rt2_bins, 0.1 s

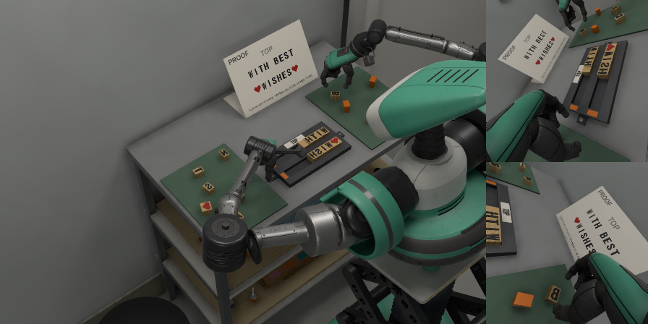R 576 -221 915, 0 1 -100, 71 71 0, 28, tips 15 17 124, 15 77 125, 6 43 74, -10 40 66, -21 39 59. L 433 160 919, 0 0 -100, -75 66 0, 28, tips 16 -17 124, 15 -77 125, 6 -43 74, -10 -41 65, -21 -39 59. Base. Camera -522 901 2315, 55 -38 -75, -61 -79 -5

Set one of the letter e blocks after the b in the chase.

0 128 129 126 128 128 132 179 128 128 128 128 128 128 128 128 128 128 128 128 128 128 128 129 145 127 128 128 108 180 128 128 128 128 128 128 128 128 128 128 128 128 128 128 128 128 128 128
